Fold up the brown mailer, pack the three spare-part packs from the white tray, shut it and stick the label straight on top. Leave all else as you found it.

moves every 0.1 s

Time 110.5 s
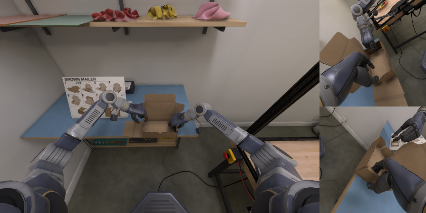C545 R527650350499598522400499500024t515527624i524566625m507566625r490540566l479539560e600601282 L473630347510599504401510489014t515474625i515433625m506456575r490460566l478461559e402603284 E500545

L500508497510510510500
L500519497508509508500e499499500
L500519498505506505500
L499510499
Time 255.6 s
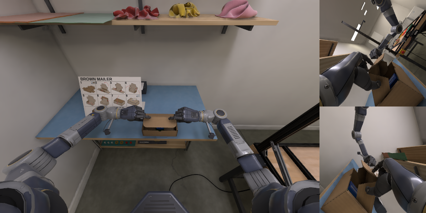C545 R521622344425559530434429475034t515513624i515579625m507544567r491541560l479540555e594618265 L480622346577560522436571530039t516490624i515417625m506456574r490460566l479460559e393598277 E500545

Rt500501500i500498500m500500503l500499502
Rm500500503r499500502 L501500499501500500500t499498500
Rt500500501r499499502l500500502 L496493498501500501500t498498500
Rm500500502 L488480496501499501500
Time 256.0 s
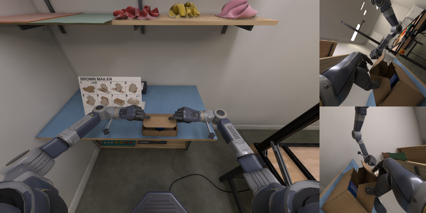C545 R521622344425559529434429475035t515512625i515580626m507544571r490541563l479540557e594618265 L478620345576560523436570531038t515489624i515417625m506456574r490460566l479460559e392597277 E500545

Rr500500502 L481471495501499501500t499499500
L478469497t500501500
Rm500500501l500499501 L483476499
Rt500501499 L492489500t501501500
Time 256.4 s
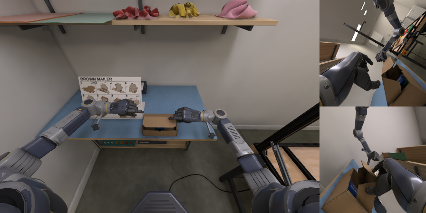C545 R521622344425559530434429475035t514511625i515580626m507544572r490541564l478539558e594618266 L470609345576560524435569531038t514489624i515417625m506456574r490460566l479460559e387591274 E500545

Ri500498500
hold
hold
L501499499
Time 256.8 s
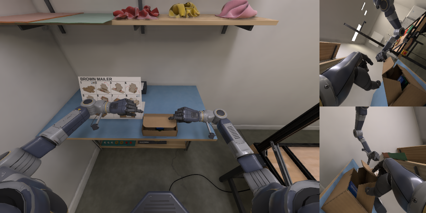C545 R521622344425559529434429475036t514511624i515580626m507544572r490541564l478539558e594618265 L470609345576560524435570531038t515489624i515417625m506456574r490460566l479460559e387591274 E500545

L502497500500499500500
L503495504500497499500
L505492508500495497500
L508488511499493496500e501498503
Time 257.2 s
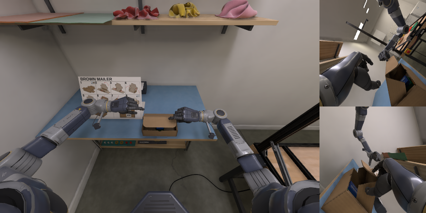C545 R521622344425559530434429475036t514511624i515580626m507544572r490541564l478539558e594618265 L472607348576558528436572527038t515489624i515417625m506456574r490460566l479460559e387592274 E500545

L510484514499492495500e501496505
L511481518498490494500e502498505
L511478521497488492500e503501505
L511475523496486491500e503500505
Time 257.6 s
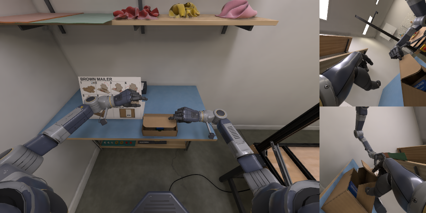C545 R521622344425559530434429475036t514511624i515580626m507544572r490541564l478539558e594618265 L477598357577552538440579513038t515489624i515417625m506456574r490460566l479460559e388590276 E500545

L511474524495485490500e503500505
L509473525493484489500e503500506
L507473526491483488500e504500507
L506474526489483488500e504500506
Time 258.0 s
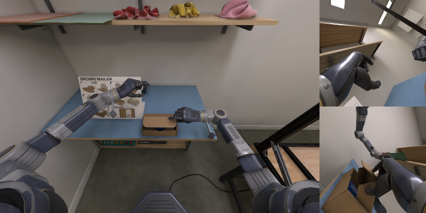C545 R521622344425559530434429475036t514511624i515580626m507544572r490541564l478539558e594618265 L481586369574546549453588489038t515489624i515417625m506456574r490460566l479460559e389590278 E500545

L504476525487482487500e505500507
L502480523486482487500e505500507
L500485521484483487500
L499490518482483488500
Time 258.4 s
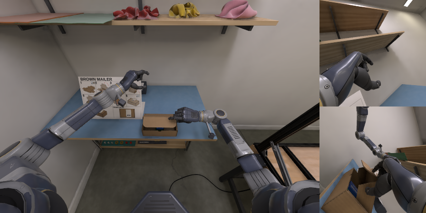C545 R521622344425559530434429475036t514511624i515580626m507544572r490541564l478539558e594618265 L481578380569545557477588459038t515489624i515417625m506456574r490460566l479460559e391589281 E500545

L500496514480483489500
L500500510482484493500e506499509
L501504505485486500500e506497510
L504509499486488507500e507496511
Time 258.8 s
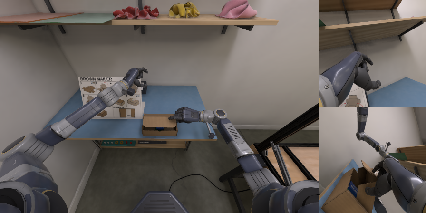C545 R521622344425559529434429475036t514511624i515580626m507544572r490541564l478539558e594618265 L481580384558557558493575434038t515489624i515417625m506456574r490460566l479460559e393588285 E500545

L506514492485491511500e507496511
L507518484484495514500e507495511
L508521478484499515500e506494510
L509522473483501516500e506494510
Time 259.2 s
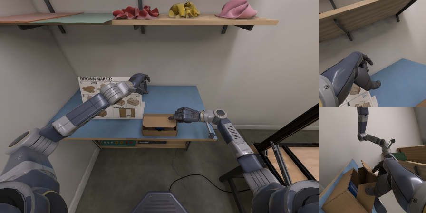C545 R521622344425559529434429475036t514511624i515580626m507544572r490541564l478539558e594618265 L484589376541579545484555418038t515490624i515417625m506456574r490460566l479460559e395586289 E500545

L508521468483504516500e507494510
L507520465484506516500e506494509
L505519463485507516500e506493509
L503516464487508515500e506494508
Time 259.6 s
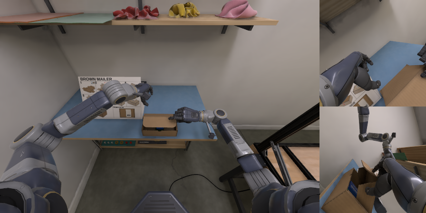C545 R521622344425559530434429475036t514511624i515580626m507544572r490541564l478539558e594618265 L486599360522595522466529411038t515490624i515417625m506456574r490460566l479460559e398584293 E500545

L502513465488509514500e505496507
L500511468489509513500e504496506
L499508472491508511500e504497505
L498506477493507509500e503498504
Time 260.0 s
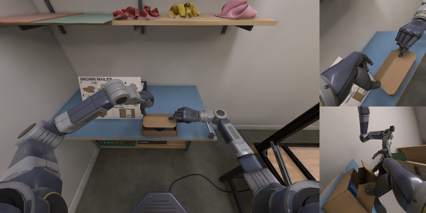C545 R521622344425559530434429475036t514511624i515580626m507544572r490541564l478539558e594618265 L486604346506600506451508413038t515490624i515417625m506456574r490460566l479460559e400583295 E500545

L498505481494506507500e502498503
L498503487496504504500e502498502
L499501493498502502500e501499501
Le501500501
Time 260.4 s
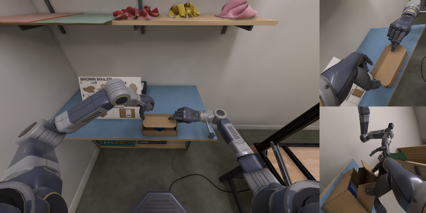C545 R521622344425559530434429475036t514511624i515580626m507544572r490541564l478539558e594618265 L485605341501600501446501416038t515490624i515417625m506456574r490460566l479460559e400582296 E500545

hold
hold
L499499499
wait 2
L498499499
hold
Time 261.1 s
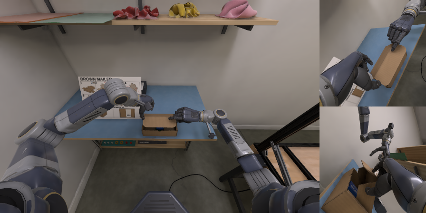C545 R521622344425559530434429475036t514511624i515580626m507544572r490541564l478539558e594618265 L485605341501600501446501416038t515490624i515417625m506456574r490460566l479460559e400582296 E500545

hold
L501502499
L508514501
L514526503501501500500
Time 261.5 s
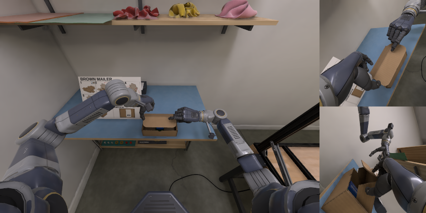C545 R521622344425559530434429475036t514511624i515580626m507544572r490541564l478539558e594618265 L486607342501600501446501416038t515490624i515417625m506456574r490460566l479460559e401583296 E500545

L514528503
L510524501
L504518499
L501513499
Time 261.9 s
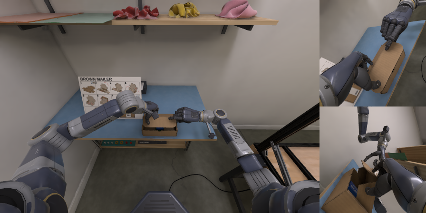C545 R521622344425559529434429475036t514511624i515580626m507544572r490541564l478539558e594618265 L490618343501600501445502416038t515490624i515417625m506456574r490460566l479460559e404589295 E500545

L499507499
hold
hold
R506486504500499494500t500501500 Li500501501
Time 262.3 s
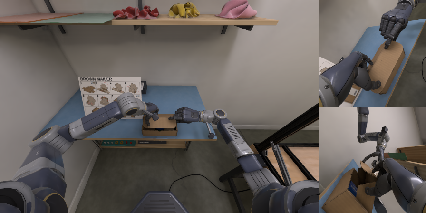C545 R521622344425559529434429475036t515510624i515579626m507544572r490541564l478539558e594618265 L490619343501600502445502416039t515490624i515416625m506456574r490460566l479460559e404591295 E500545

R512475509499499488500
R509477513498502485500t500499500i500502500
R503485515497504484500t500491500i500512500m500500501r500500501l500500501 Lt499499500
R500489517496505484500t500484500i500519500e513468524 Lt499496500i500503500
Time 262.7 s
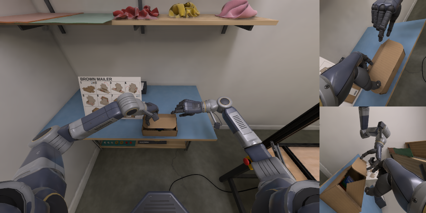C545 R525614349440575528420444479039t515509624i515582626m507544573r490541565l478539559e601607274 L490619343501600502445502416039t516490624i515416626m506456574r490460566l479460559e404591295 E500545

R498490518496505484500t500488500m500500501l501500501 Lt500492500i501507500m500500498r500500498l500500499
R496493519496505483500m500500501r500500501 Lm500500497r500500497l500500497
R492496520496505484500 Lt500493500i501507500m500500497
R487501522496505484500 Lt500493499i501507499m500500497r500500497l500500498
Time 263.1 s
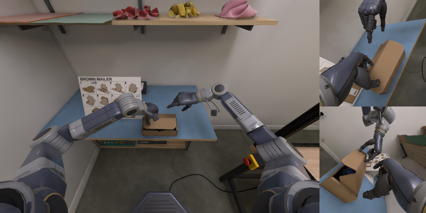C545 R524612358462589526407464489058t515497624i515597626m506544574r490541566l479539560e603593286 L490620343501600502446502416032t516485624i515419626m506456571r490460563l479460557e404591294 E500545

R481506524495505484500 Lt499495499i500506499m500500497r500500497l500500498
R475512526494505484500e473469537 Lt500497500m500500497l500499498
R472516527494505485500e464472537 Li500503500r500499499
R470520527494504485500e455478533 Lt500501500i500502500m500500501
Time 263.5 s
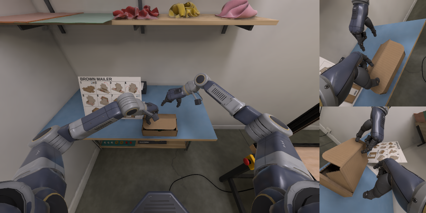C545 R515617370486597519401486498059t515497624i515597626m506544574r490541566l479539560e592580301 L490620343501600502446502416027t516481624i515423625m506456568r490460560l478460555e404591294 E500545

R469524523495504486500e450485529 Li500501500r500499501l501501501
R468530511497503491500e458498518 Lm500500502r500500502l501501502e499498501
R470534500e471510508 L500500498t499502500i501500500m500500502r500500502
R475533493500500499500 Lr500500502l500500502
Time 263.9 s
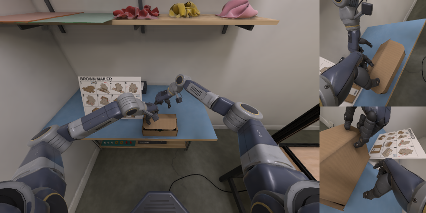C545 R502630376500599513400500502059t515497624i515597626m506544574r490541566l479539560e574578310 L491620342501600502445502416028t515482624i515422625m506456570r490459562l479460556e404590294 E500545

R481527491 Lm500500502
R488523491 L501500499r500500501
R493520493 Lr500500501
R498511495 Lm500500501
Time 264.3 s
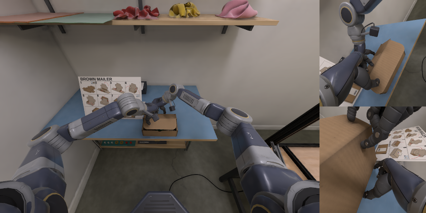C545 R496641373501599513400501502059t515497624i515597626m506544574r490541566l479539560e570583309 L491620342501600502446502416029t515483624i515422625m506456572r490459564l479460558e404590294 E500545

R500503497 Li499500500l500500501
hold
hold
Ri502499500 L498502499505504496500i500501500
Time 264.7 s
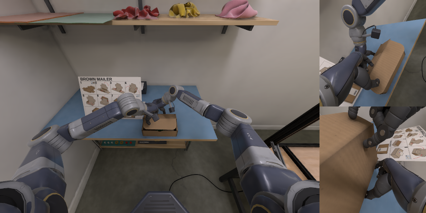C545 R496642373501599513400500502059t515497624i514597625m506544574r490541566l479539560e570584309 L491620342501600502445502416030t515483624i515422625m506456573r490459564l479460558e404590294 E500545

L497505499510507492500r500501501
R500500498 L496506499512508491500
L496505499512509491500
Ri502500500 L496505500511510491500
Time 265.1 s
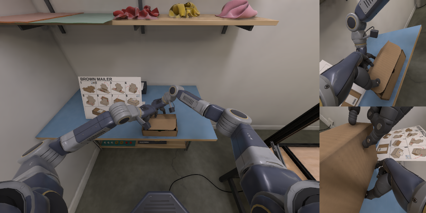C545 R496642373501599513400500503058t515497624i514596625m506544574r490541566l479539560e570584309 L490622343514598516438522425029t516484624i515422625m506456573r490460565l479460558e398599282 E500545

L496506501510511491500
L496506502509512491500t498505500i500495500e486503476
L496506502508513492500e485493484
Ri502500501 L495508501508513492500
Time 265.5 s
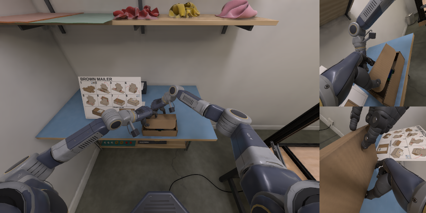C545 R496642373501599513400500503058t515497624i515596625m506544574r490541566l479539560e570584309 L489624344530592524429539441034t517487624i515419625m506456573r490460565l479460558e392600272 E500545

L495510500507513491500t497503500i500498500m500500502r500500501l500501501
L495514498506511491500t497503500
L496516495505509493500t496503500
L498513495501507501500i501501500e502504499
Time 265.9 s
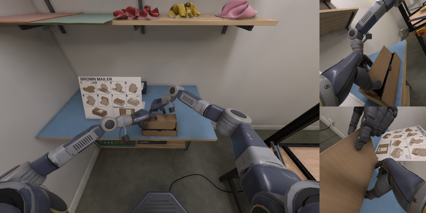C545 R496642373501599513400500503059t515497624i515597626m506544574r490541566l479539560e570584309 L488629342545585525426552456039t518490624i514415625m506456574r491460566l478461559e390603265 E500545

Ri502499500 L499507496496506509500t495502500
L500504498496504508500t494501500
Li501504501
L500500499t494498501
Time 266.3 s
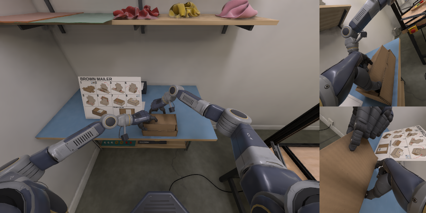C545 R496642373501599513400500503058t515497624i515597625m506544574r490541566l479539560e570584309 L488631341539590520420544459043t517493624i515415625m506456574r491460566l478461559e389597270 E500545

Lt494497500
L500501499500500502500t494496500i501504500
L502503498497500508500i501505500
L504504497494501513500t494496499
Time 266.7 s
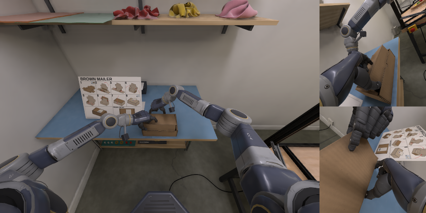C545 R496642373501599513400500503058t515497624i515596625m506544574r490541566l479539560e571584309 L488631341535592518419540457041t515492625i515415625m506456574r491460566l478461559e388594273 E500545

L505504497492501515500t495496499
L505504498492501516500t496496499i501505500e509466535
L504504498493502516500t497496500e513470533
L503505498493503516500t498497500e517474531
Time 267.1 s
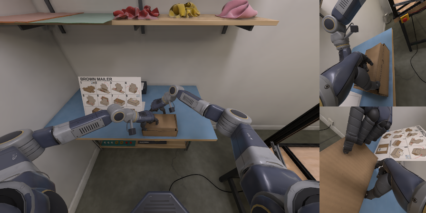C545 R496642373501599513400500503058t515497624i515596625m506544574r490541566l479539560e571584309 L488633340514599507412515456038t513490624i515417625m506456574r491460566l478461559e391580286 E500545

L503506499492503516500
L503506499492502516500t499498500
L504505499492500516500t502500500i501502500
L504505499493498515500t503502500i501501500
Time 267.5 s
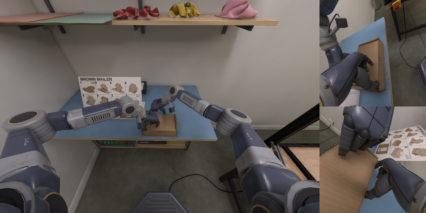C545 R496642373501599513400500503058t515497624i515597625m506544574r490541566l479539560e570584309 L489636339490599495410489457035t512488624i515419625m506456574r491460566l478461559e400571298 E500545

L502504498496498509500t503502500
Li501498500
L498505497i500497500
Li500496501
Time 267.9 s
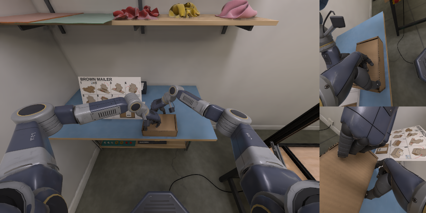C545 R496642373501599513400500503058t515497624i515597625m506544574r490541566l479539560e570584309 L489636340483598492412481456036t515489624i516420625m506456574r491460566l478461559e404568302 E500545

R500497498 L497502497t500496500i499504501
R500485500 L490487494t500488500i499511501e493489496
R500470502 L480471490501501501500t500488500
R502461503501500500500i499500500 L470470483505503499500t500490500i500506500
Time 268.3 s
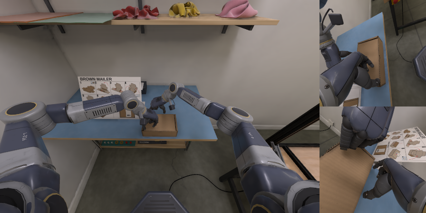C545 R496636373501599513400501502058t515497624i517597625m506544574r490541566l479539560e571581309 L485629337482598492412481457023t515480625i515428626m506456574r491460566l478461559e400564298 E500545

R503461501e504478504 L460482476508505498500t501496499i501507498m500500499
R504463500 L456490474509506497500t501487497i502516496m500500497r500499498l501499498e458501450
R505463501 L456492474509506497500t500499500i500503500m499500500r499500500l501500500e461503443
R507464501 L456493475509506497500t500493499i500505499m500500499r500500499l500500499e467504438
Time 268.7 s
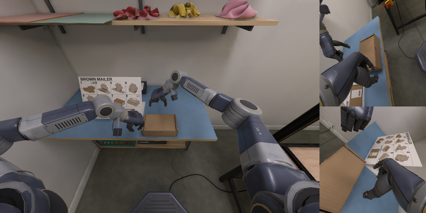C545 R498619374501599514400501502058t515497624i515597625m506544574r490541566l479539560e574572311 L466624328486599507408490462007t516470623i516440624m506457572r490460565l479461558e382563277 E500545

R508464501 L456493475509505497500t499505502i499491502m500500502r500500501l500500501
R507463500 L456492475509505498500r500500501
R506466500 L460492476508505498500t500505501
R504480499e498487501 L476496485504504498500e496506458
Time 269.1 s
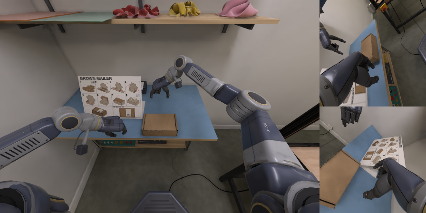C545 R501603375501599514400501502058t515497624i515597625m506544574r490541566l479539560e575564312 L447619318492597522405499468016t515475625i515432625m506456574r490460566l479461559e373567246 E500545

R502493499 L492499495501502500500e500500489
hold
hold
hold
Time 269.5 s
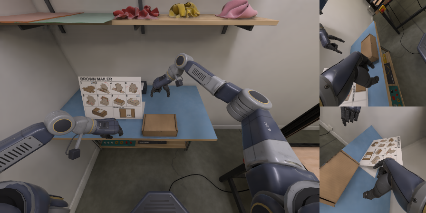C545 R501602375501599514400501502058t515497624i515597625m506544574r490541566l479539560e574563312 L445620317492597523405500470017t515475624i515431626m506456574r490460566l479461559e373568242 E500545

hold
L501499498
R502499498 L502499498
hold
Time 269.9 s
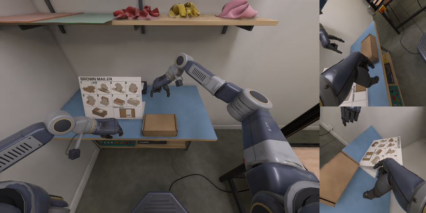C545 R501602375501599514400501502058t515497624i515597625m506544574r490541566l479539560e575563312 L445620317492597523405499470017t515475624i515431626m506456574r490460566l479461559e373568243 E500545

hold
hold
hold
R501501499
R502504502501502501500
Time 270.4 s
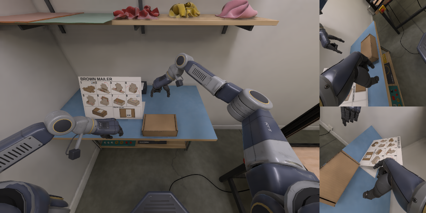C545 R501602375501599514400501502058t515497624i515597625m506544574r490541566l479539560e575564312 L446620317492597523405499470017t515475624i515431626m506456574r490460566l479461559e373568242 E500545

R503509505503505502500
R504513508504508503500
R505517511505510504500e510510496
R506520512507511505500e514510494
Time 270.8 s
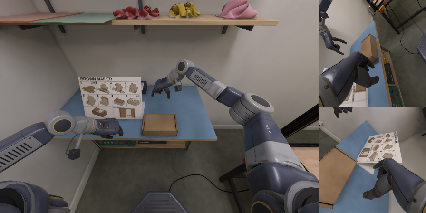C545 R502607378499598518401497511058t515497624i515597625m506544574r490541566l479539560e578567310 L446620317492597523405499470017t515475624i515431626m506456574r490460566l479461559e373568242 E500545

R508522513508513507500e517514492
R509521512508514509500
R509520511509515511500
R509517509510515513500e520523484
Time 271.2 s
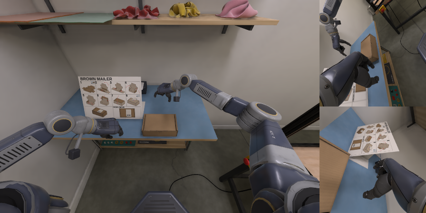C545 R505616385493595530406484530058t515497624i515597625m506544574r490541566l479539560e586575306 L446620317492597523405499470017t515475624i515431626m506456574r490460566l479461559e373568242 E500545

R510513505511514516500e522520482
R508507501511513518500
R506501496511512520500e518526478
R504495491511510522500e517524477
